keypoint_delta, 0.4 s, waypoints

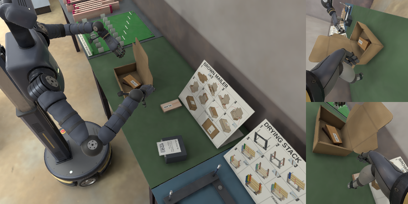R -36 1013 821, 20 97 14, 22 -18 96, 88, tips 15 -5 125, 21 98 126, 4 98 126, -12 98 122, -28 99 105. L -234 1003 1204, 46 87 19, -43 3 90, 37, tips 15 -21 124, 21 -72 125, 4 -73 125, -13 -73 122, -27 -75 109. Base. Camera 1933, 0 79 61, 100 0 0

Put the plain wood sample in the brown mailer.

R642568536546482478457520474t500500500i500500500m499500500r500500500l500500500 L500500500503500496499501505t500500500i500500499m500500500r500499500l500500500
